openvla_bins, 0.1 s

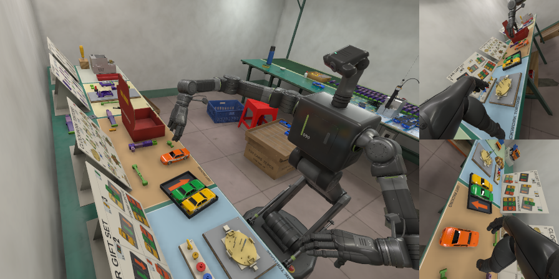R -162 -31 1052, -43 70 57, 10 67 -74, 70, tips 15 4 124, 23 89 126, 6 89 125, -10 40 66, -21 39 60. L 310 316 615, -46 66 59, 83 56 1, 96, tips 15 12 123, 21 -106 124, 4 -106 125, -13 -107 122, -28 -104 102. Base. Camera 720, 12 -83 -54

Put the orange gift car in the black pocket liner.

131 134 130 126 113 126 185 128 128 128 128 128 128 128 128 128 128 128 128 128 128 128 128 128 128 128 128 128 255 128 128 128 128 128 128 128 128 128 128 128 128 128 128 128 128 128 128
